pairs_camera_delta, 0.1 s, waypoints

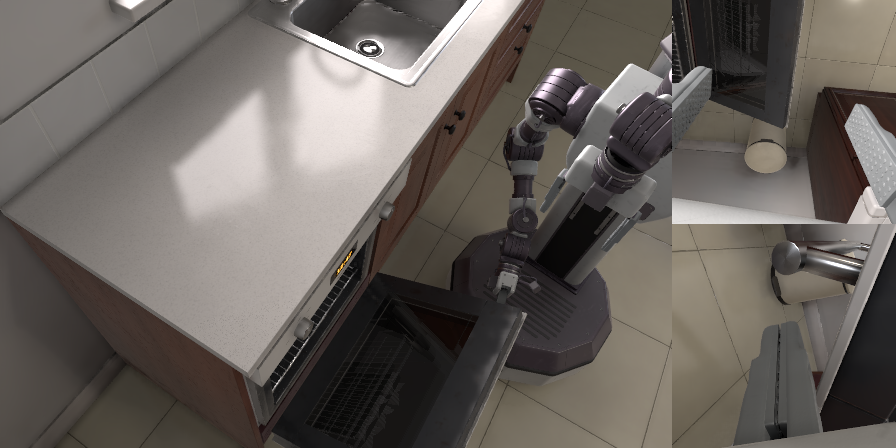R 442 277 1507, -32 93 -21, -15 -27 -95, 0. L 403 -2 904, -4 55 83, 76 56 -33, 104. Camera 1823, 5 -55 -83

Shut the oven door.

R: position x=-38 y=-66 z=-63 rotation rx=-5.0 ry=-1.0 rz=+8.9 | L: position x=+0 y=+0 z=+0 rotation rx=+0.0 ry=-0.1 rz=+0.1
